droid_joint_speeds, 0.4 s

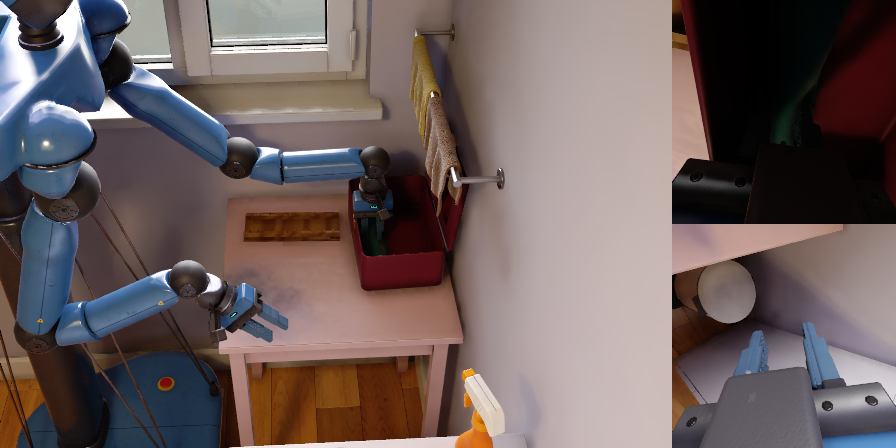R joints -6 -26 140 -5 -67 -85, 424 -198 140, 73 0 -68, 68 1 73, 39. L joints -3 40 54 0 -95 93, 661 188 52, 0 -1 -100, 100 1 0, 27. Torso joints 607. Base. Camera 495 -1392 1468, 4 75 -66, 100 -5 0

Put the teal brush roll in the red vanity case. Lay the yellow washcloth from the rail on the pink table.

[0.00, 0.00, 0.00, 0.00, 0.00, 0.00, 0.59, 0.01, -0.14, 0.67, -0.01, -0.31, 0.03, 0.67, 0.000, 0.000, 0.000, 0.000]
